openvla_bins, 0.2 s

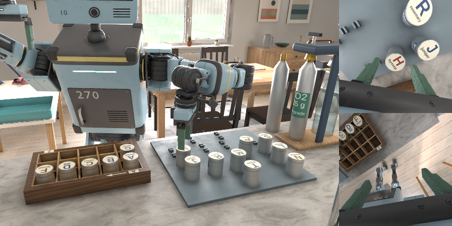R -496 -213 877, -1 94 35, -100 -2 3, 110. L 48 90 906, -2 94 35, -29 33 -90, 68. Base. Camera 505, 1 -94 -35

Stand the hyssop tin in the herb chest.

128 128 128 128 128 128 255 128 130 129 128 128 128 158 128 128 128
